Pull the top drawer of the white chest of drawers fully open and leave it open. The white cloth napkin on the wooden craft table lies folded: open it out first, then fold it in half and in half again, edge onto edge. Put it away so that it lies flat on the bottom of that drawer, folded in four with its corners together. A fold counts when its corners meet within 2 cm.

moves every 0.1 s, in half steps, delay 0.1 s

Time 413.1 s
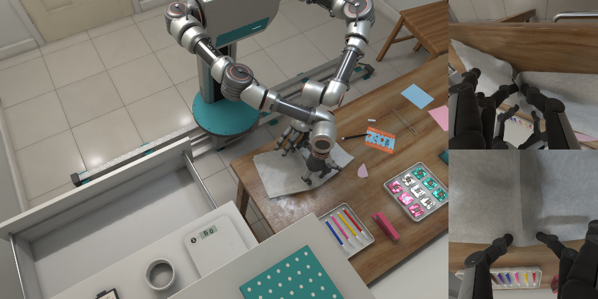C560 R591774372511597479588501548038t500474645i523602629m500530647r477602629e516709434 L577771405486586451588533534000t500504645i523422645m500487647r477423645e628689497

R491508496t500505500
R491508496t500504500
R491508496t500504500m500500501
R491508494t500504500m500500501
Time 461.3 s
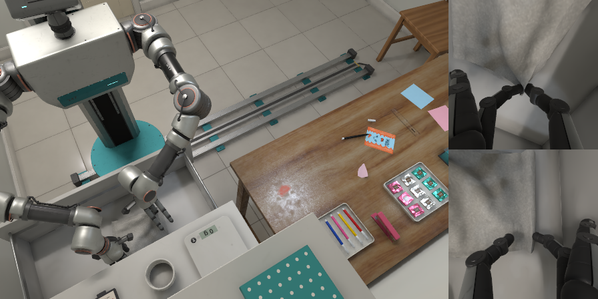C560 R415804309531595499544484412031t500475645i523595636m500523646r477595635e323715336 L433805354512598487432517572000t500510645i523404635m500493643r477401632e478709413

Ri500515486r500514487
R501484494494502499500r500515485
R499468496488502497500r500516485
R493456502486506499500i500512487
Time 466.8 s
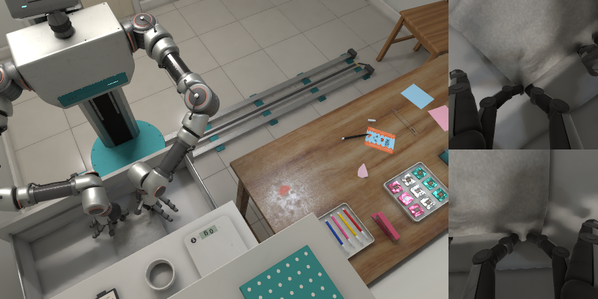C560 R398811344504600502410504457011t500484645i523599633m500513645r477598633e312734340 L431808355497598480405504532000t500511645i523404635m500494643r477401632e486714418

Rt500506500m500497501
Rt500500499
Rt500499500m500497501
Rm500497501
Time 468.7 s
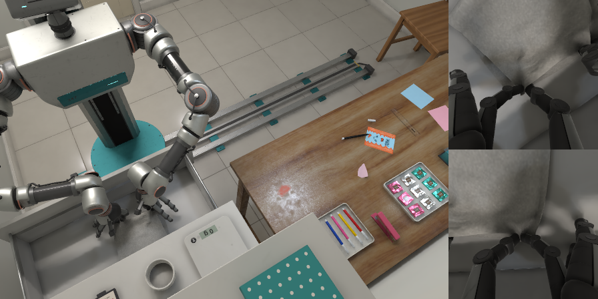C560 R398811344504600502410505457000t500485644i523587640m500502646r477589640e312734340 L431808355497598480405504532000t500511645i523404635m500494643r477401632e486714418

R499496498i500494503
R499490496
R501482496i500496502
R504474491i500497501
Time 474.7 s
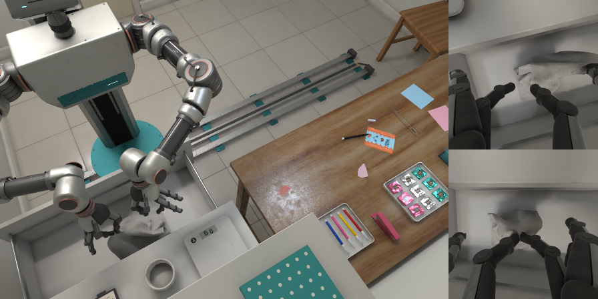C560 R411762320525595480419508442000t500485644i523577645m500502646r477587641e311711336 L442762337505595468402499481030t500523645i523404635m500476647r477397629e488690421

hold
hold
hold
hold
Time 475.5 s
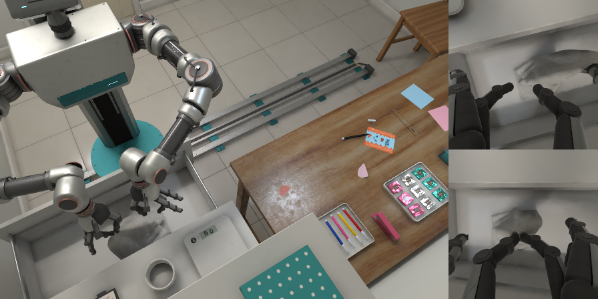C560 R411762320525595480419508442000t500485644i523577645m500502646r477587641e311711336 L442763338505595468402499481033t500526645i523404635m500476647r477397629e489690421

L505546553508510500500
L492560548515516499500
L481572536520522501500
L471576526522524501500
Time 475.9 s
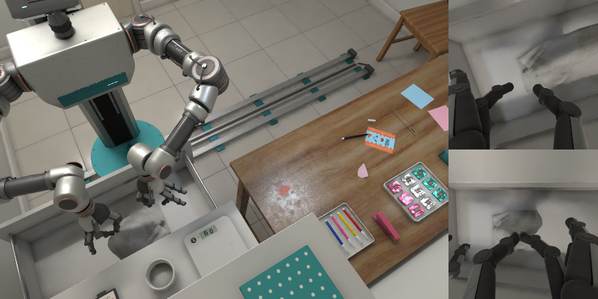C560 R411762320525595479419508442000t500485644i523577645m500502646r477587641e311711336 L443772349503596473401499488033t500526645i523404635m500476647r477397629e493692425

L469576519522524501500
L469572515520522503500
L472568512518520502500
L476562506514518501500
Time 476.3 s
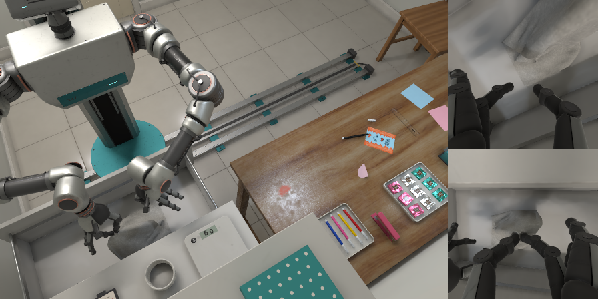C560 R411762320525595479419508442000t500485644i523577645m500502646r477587641e311711336 L437787354498599487400499504033t500526645i523404635m500476647r477397629e489704420

L477554501510516500500
L484544498508512500500
L488536499508508500500
L492522500
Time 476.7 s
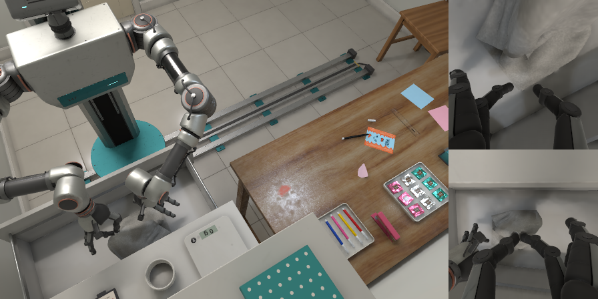C560 R411762320525595479419508442000t500485644i523577645m500502646r477587641e311711336 L432801355496600499402497517033t500526645i523404635m500476647r477397629e483713416

hold
hold
hold
hold
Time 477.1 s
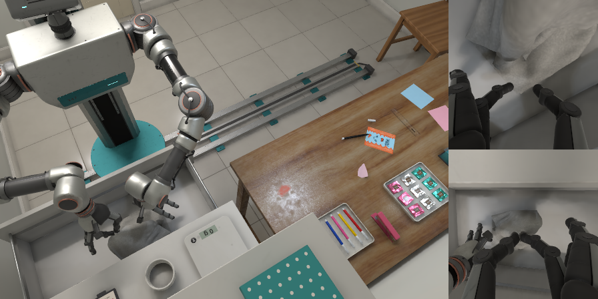C560 R411762320525595479419508442000t500485644i523577645m500502646r477587641e311711336 L431804355496600501402496519033t500526645i523404635m500476647r477397629e481715415

L500514498
L501526496
L501528496
L501522496
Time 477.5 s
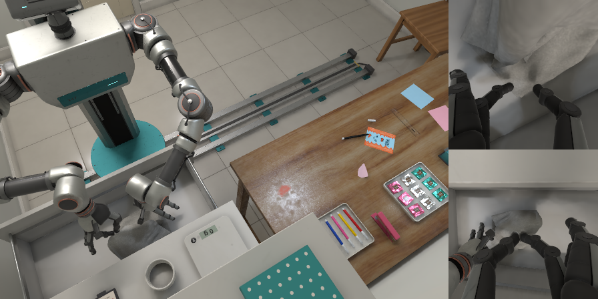C560 R411762320525595480419508442000t500485644i523577645m500502646r477587641e311711336 L431808354496600501402496519033t500526645i523404635m500476647r477397629e480717414

L499518498
L500514500
L500512500
L500510500
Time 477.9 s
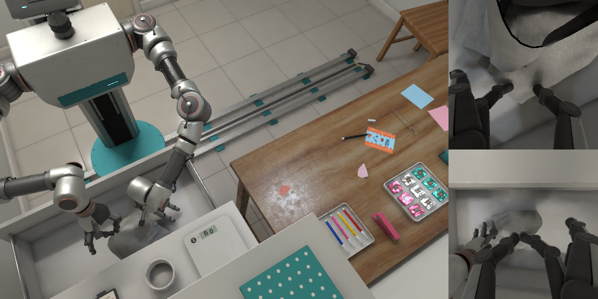C560 R411762320525595479419508442000t500485644i523577645m500502646r477587641e311711336 L431811354496600501402496519032t500526645i523404635m500476646r477397629e479720414

L500510500t500499500i500494495m500501500
Lt500494499i500495496m500509499r500502502
Lt500488496i500499499m500517495r500505504
Lt500483494i500504503m500523491r500506505
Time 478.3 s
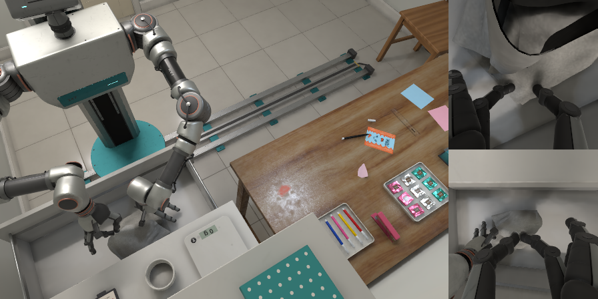C560 R411762320525595479419508442000t500485644i523577645m500502646r477587641e311711336 L431812354497600501402497519026t500524644i523400632m500481645r477398630e479720414

Lt500488496i500507506m500514495r500506505
Lt500494499i500506505m500504500r500506505
R500500500 Lt500487496i500507505m500513495r500506505
Lt500476488i500504502m500529481r500506504
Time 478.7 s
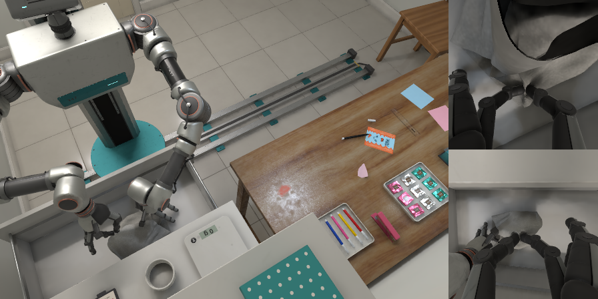C560 R411762320525595479419508442000t500485644i523577645m500502646r477587641e311711336 L431812354496600501402496519000t500513641i523406637m500495640r477405635e479721414

Lt500472485i500502501m500535474
Lt500472484i500504502m500536473r500503502
Li500507504r500505503
Lm500537472r500506504
Lt500472483i500507504r500505503
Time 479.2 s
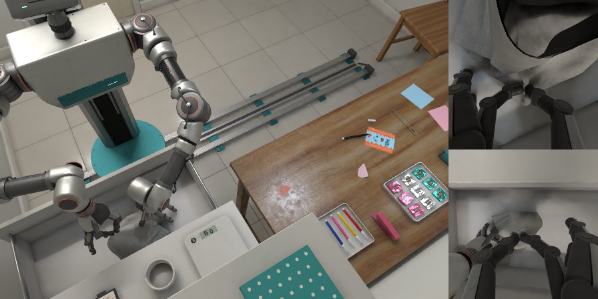C560 R411762320525595479419508442000t500485644i523577645m500502646r477587641e311711336 L431812354496600501402496519000t500511641i523414641m500495641r477412640e479721414

Li500506503r500503502
hold
Lm500538471
L498502501499500489500i500504502
L498500501494500474500r500500499
L498500501496502476500i500503501r500499499
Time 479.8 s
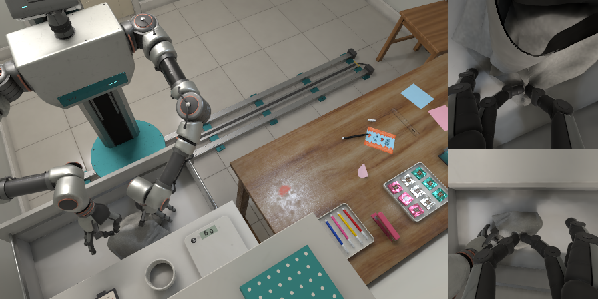C560 R411762320525595479419508442000t500485644i523577645m500502646r477587641e311711336 L431812354499600500402499518000t500510642i523420644m500494642r477416643e478720413

L500502500499500489500r500500499
L500502500499500496500r500504502
hold
Lr500505502
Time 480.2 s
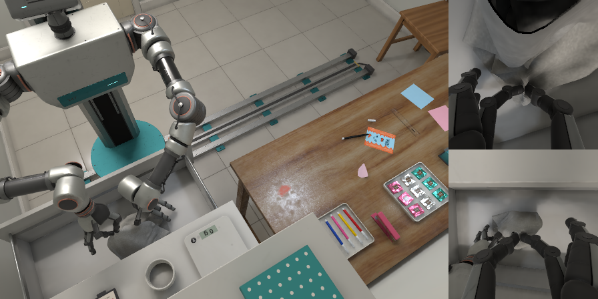C560 R411762320525595479419508442000t500485644i523577645m500502646r477587641e311711336 L431812354510599498402510519000t500510642i523423645m500494642r477417642e474717411

hold
Li500489494m500504499r500488493
Li500480488m500482506r500480488
Lm500481506
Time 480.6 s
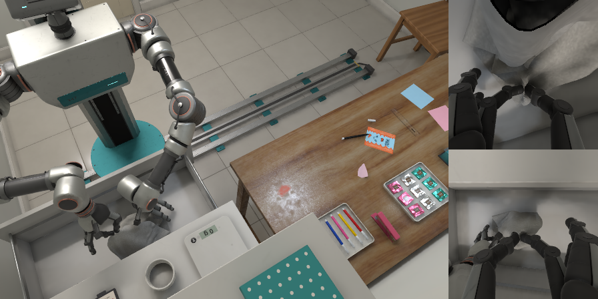C560 R411762320525595479419508442000t500485644i523577645m500502646r477587641e311711336 L431812354511599498402511519000t500510642i523421644m500494642r477419644e474716411

Li500486491m500481504r500490492
Lm500483501
Li500497498m500483500
Lt500498498m500483500
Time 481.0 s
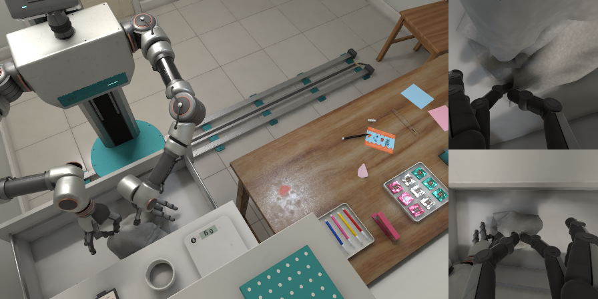C560 R411762320525595479419508442000t500485644i523577645m500502646r477587641e311711336 L431812354511599498402511519000t500484626i523401632m500473647r477402633e474717411

Lm500487499
hold
hold
hold
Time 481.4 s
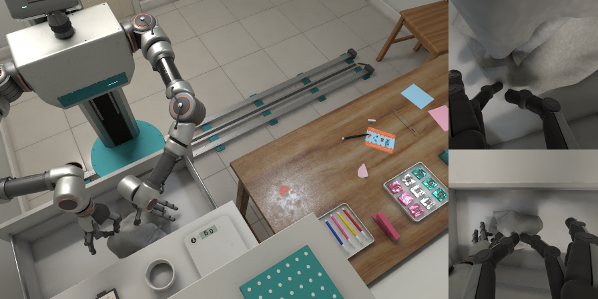C560 R411762320525595480419508442000t500485644i523577645m500502646r477587641e311711336 L431812354511599498402511519009t500482623i523401632m500456647r477401632e474717411

Lm500499500
hold
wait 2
L500484502501498502500
L499468504501494502500
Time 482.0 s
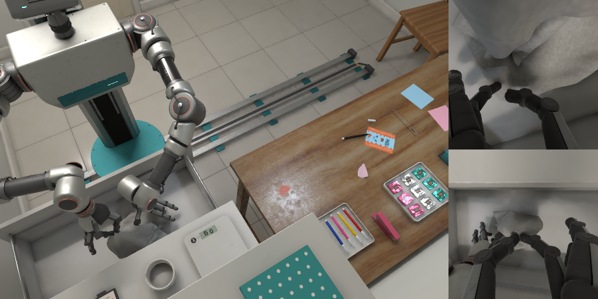C560 R411762320525595480419508442000t500485644i523577645m500502646r477587641e311711336 L431812354511599498402511519011t500482624i523401632m500454647r477401632e474717411

L501468506500490502500
L502478509499486504500e512482503
L502486509501486504500e511486505
L502490509501486504500
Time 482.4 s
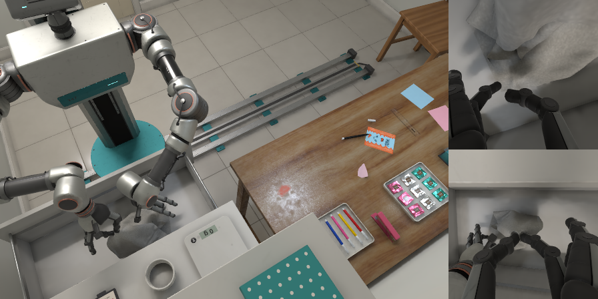C560 R411763320525595480419508442000t500485644i523577645m500502646r477587641e311711336 L431806355509600498401509512011t500482624i523401632m500454647r477401632e476713412

L502492509501484506500
L502494509501484506500
L502494509501484504500
L501492511501484504500
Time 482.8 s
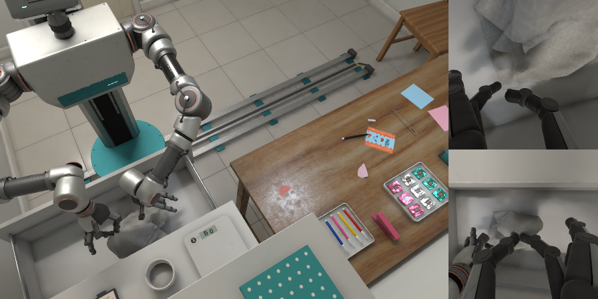C560 R411762320525595480419508442000t500485644i523577645m500502646r477587641e311711336 L431804357505600499400505500011t500482624i523401632m500454647r477401632e479712413

L501492511501484504500
L502494509499486504500
L502496507499488504500
L503496505501490504500
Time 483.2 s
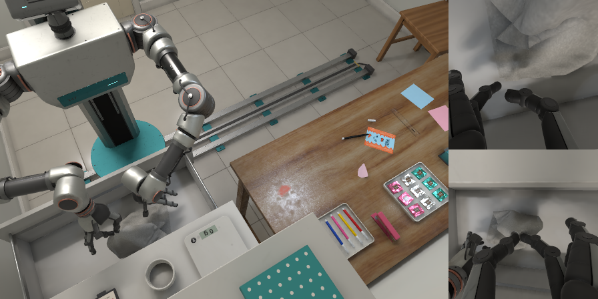C560 R411762320525595480419508442000t500485644i523577645m500502646r477587641e311711336 L431802359502600500401502488011t500482624i523401632m500454647r477401632e482711415

hold
L500500502
hold
hold
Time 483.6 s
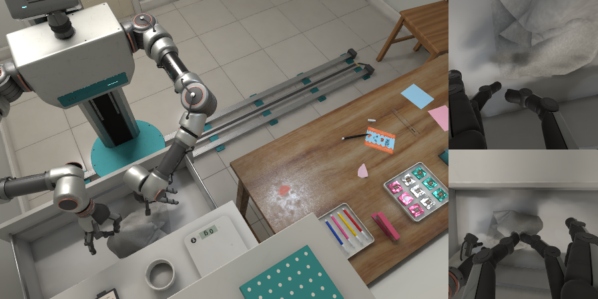C560 R411763320525595480419508442000t500485644i523577645m500502646r477587641e311711336 L431802360500600500401500484011t500482624i523401632m500454647r477401632e484711416

Lt500501499m500490500
Lt500516512m500488500
Lt500522513
Lt500522513
Lt500522509
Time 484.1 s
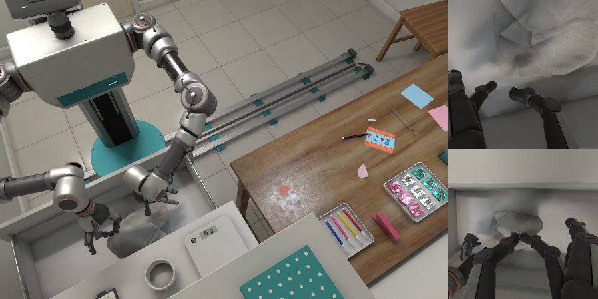C560 R411762320525595480419508442000t500485644i523577645m500502646r477587641e311711336 L432802360500600500401500484030t500491631i523401632m500444647r477401632e484711416

Lt500518505
Lt500514504
Lt500513505
Lt500509504
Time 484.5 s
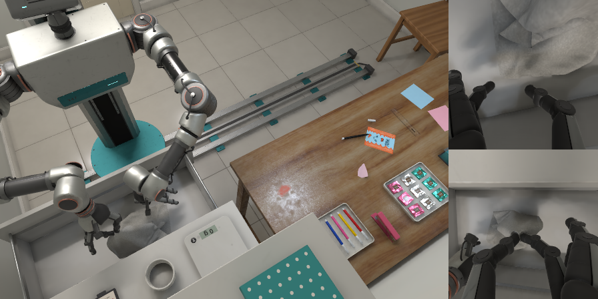C560 R411762320525595480419508442000t500485644i523577645m500502646r477587641e311711336 L431802360500600500401500484053t500514641i523401632m500443647r477401632e484711416

hold
hold
Lt500492501m500511500
hold
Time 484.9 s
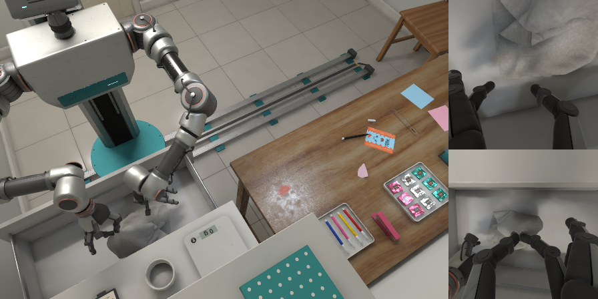C560 R411762320525595480419508442000t500485644i523577645m500502646r477587641e311711336 L431802360500600500401500484062t500522645i523401632m500443647r477401632e484711416

Lm500510500
hold
hold
hold
hold
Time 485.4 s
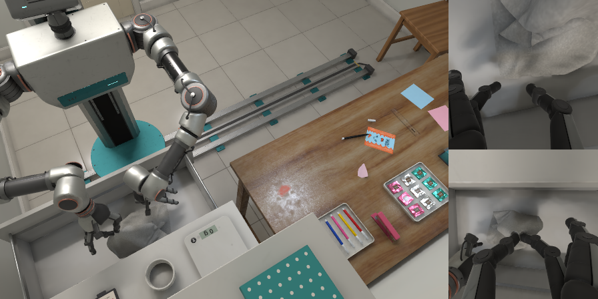C560 R411763320525595480419508442000t500485644i523577645m500502646r477587641e311711336 L431802360500600500401500484042t500513645i523401632m500454647r477401632e484711416

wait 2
L501506496501496494500
L502514492503490488500
L500518490503488486500
L501518488501490488500
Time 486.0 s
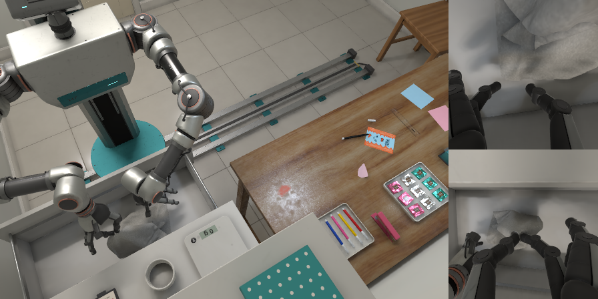C560 R411762320525595480419508442000t500485644i523577645m500502646r477587641e311711336 L432804359505600502402505480042t500513645i523401632m500454647r477401632e481711414

L502522490501490488500
L501524494501492488500
L501524496
L500520500501500496500
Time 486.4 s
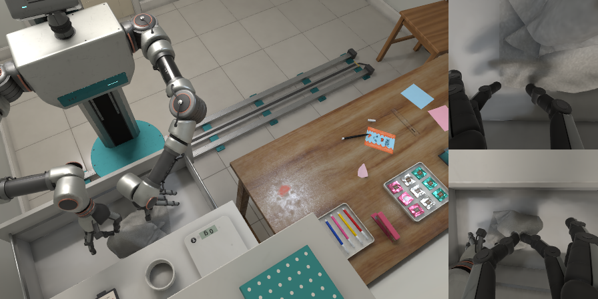C560 R411762320525595479419508442000t500485644i523577645m500502646r477587641e311711336 L432808357513599503404513474042t500513645i523401632m500454647r477401632e474713411

L500512500
L500504500500500500500
L501502496
L504502493
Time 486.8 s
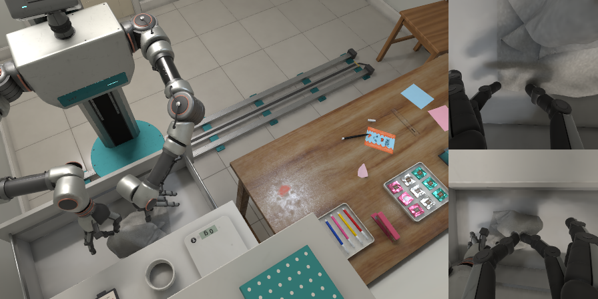C560 R411762320525595479419508442000t500485644i523577645m500502646r477587641e311711336 L432811357514599504405515473041t500512645i523401632m500454647r477401632e473715410

L502502490
L502502490
L502502490
L504502491
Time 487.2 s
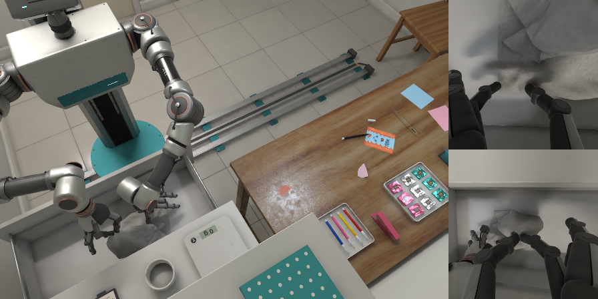C560 R411762320525595479419508442000t500485644i523577645m500502646r477587641e311711336 L433811355514599504405515474041t500512645i523401632m500454647r477401632e472715410

hold
hold
L500502500
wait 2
L500490498
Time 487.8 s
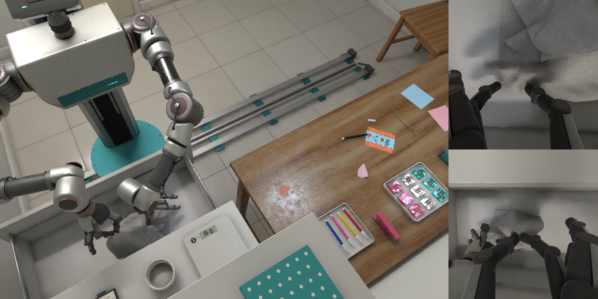C560 R411762320525595479419508442000t500485644i523577645m500502646r477587641e311711336 L433811354514599504405515474041t500512645i523401632m500454647r477401632e472716410

L502480499500502502500
L503484497499504506500
L504494493498506508500
L502500492498506510500
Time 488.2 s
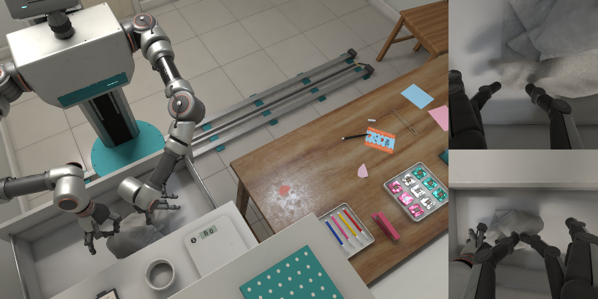C560 R411762320525595480419508442000t500485644i523577645m500502646r477587641e311711336 L434808354512599503404512475041t500513645i523401632m500454647r477401632e473714410

L502500490498506510500
L504500493498506508500
L504502493498506508500
L501510494498506510500
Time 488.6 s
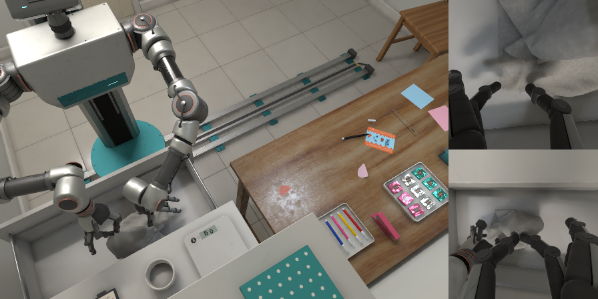C560 R411762320525595480419508442000t500485644i523577645m500502646r477587641e311711336 L434808352505600501402506480041t500513645i523401632m500454647r477401632e476716412

L501516494498504510500
L502518499500502508500
L502518500499502506500
L500512500
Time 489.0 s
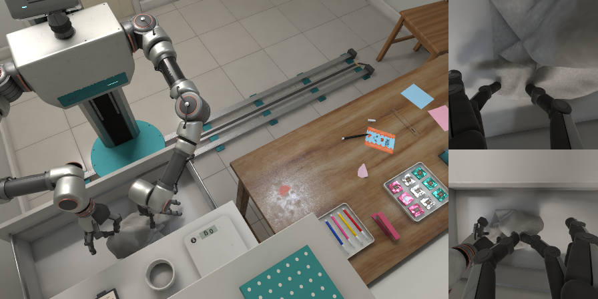C560 R411763320525595480419508442000t500485644i523577645m500502646r477587641e311711336 L434811351499600500402499483041t500513645i523401632m500454647r477401632e478719413

hold
hold
hold
hold
hold
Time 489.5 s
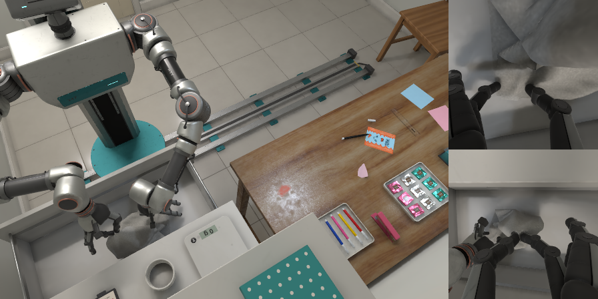C560 R411762320525595479419508442000t500485644i523577645m500502646r477587641e311711336 L434811351499600499401499483041t500512645i523401632m500453646r477401632e478720414

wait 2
Lt500499500m500502500
Lm500517500
Lm500515501
Lm500521497
Lm500521496
L500508500501500502500m500520496
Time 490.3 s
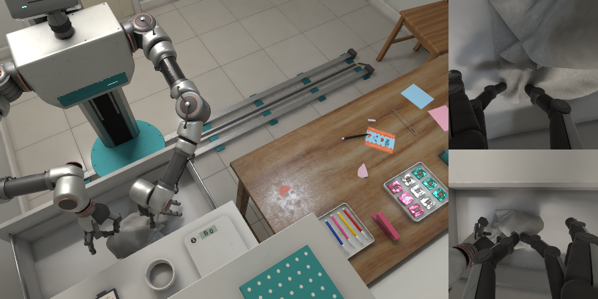C560 R411762320525595479419508442000t500485644i523577645m500502646r477587641e311711336 L434811351499600499401499483028t500511645i523401632m500466646r477401632e478720414

Lm500516497
Lm500515497
Lm500515496
Lm500515496
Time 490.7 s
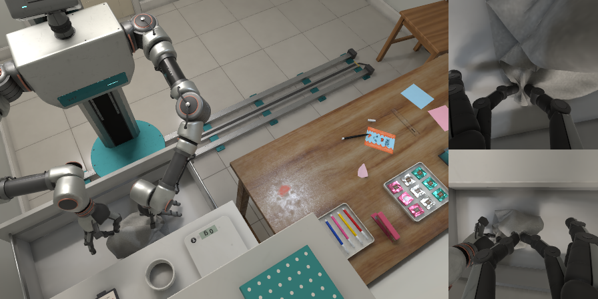C560 R411762320525595479419508442000t500485644i523577645m500502646r477587641e311711336 L434811351497600499401497483005t500510644i523401632m500488642r477401632e478720414

Lm500514495
hold
hold
L498504501503500488500
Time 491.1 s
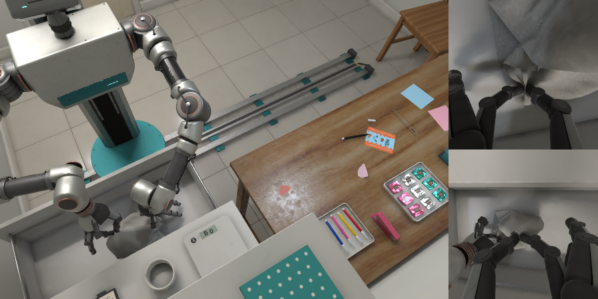C560 R411762320525595479419508442000t500485644i523577645m500502646r477587641e311711336 L435811351497600499401497483000t500512644i523401632m500495641r477401632e479720414

L498502501503500478500
L498504500502500482500
hold
hold
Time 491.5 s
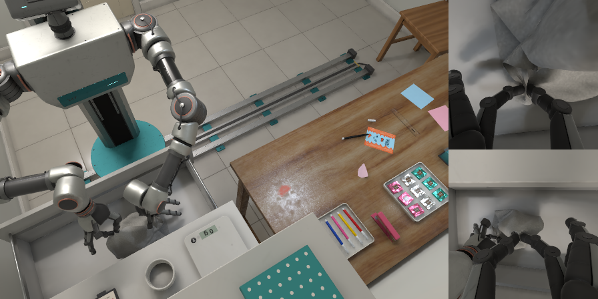C560 R410762320525595479419508442000t500485644i523577645m500502646r477587641e311711336 L434811351507600501402507483000t500513645i523401632m500496641r477401632e474718411

hold
L500506500t500499500m500490506
Lm500482505
hold
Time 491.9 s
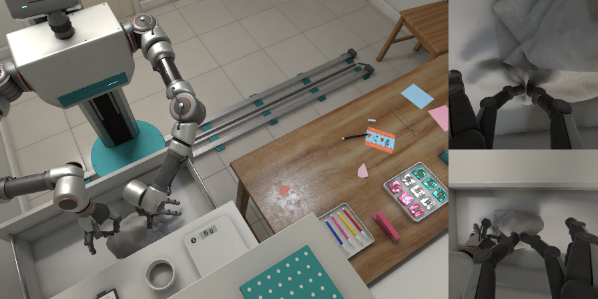C560 R411762320525595479419508442000t500485644i523577645m500502646r477587641e311711336 L434811351507600501402508483000t500513645i523401632m500495642r477401632e474718411

Lt500501500m500485502
Lm500486501
hold
hold
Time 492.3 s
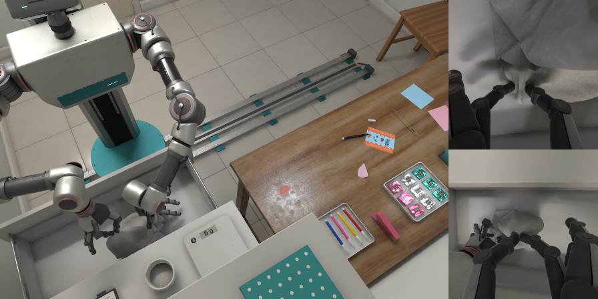C560 R411762320525595479419508442000t500485644i523577645m500502646r477587641e311711336 L434811351507600501402508483018t500512644i523401632m500476646r477401632e474718411

hold
hold
hold
Lt500501501m500486500
hold
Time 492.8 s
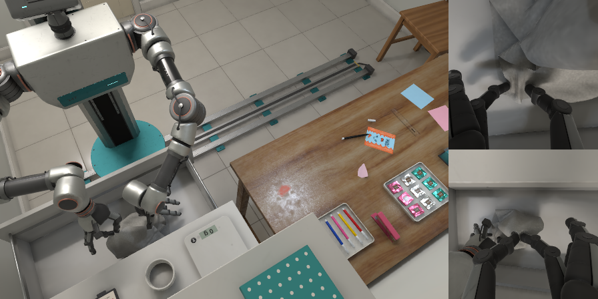C560 R411762320525595479419508442000t500485644i523577645m500502646r477587641e311711336 L434811351508600501402508483025t500512644i523401632m500469647r477401632e474718411

hold
hold
hold
hold
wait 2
